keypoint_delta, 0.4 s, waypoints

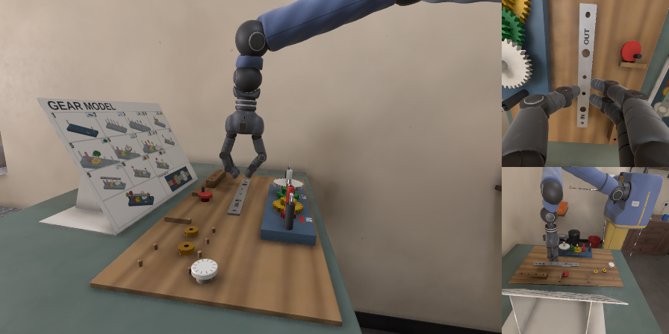R -16 187 715, -1 100 0, -99 -1 10, 16, tips 0 -21 176, 15 18 177, -15 18 177. Base. Camera 272, 1 24 97, 100 -6 0

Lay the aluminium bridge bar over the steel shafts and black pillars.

R500553501507499502498499502t500499501i500502500m500502500 B500500500
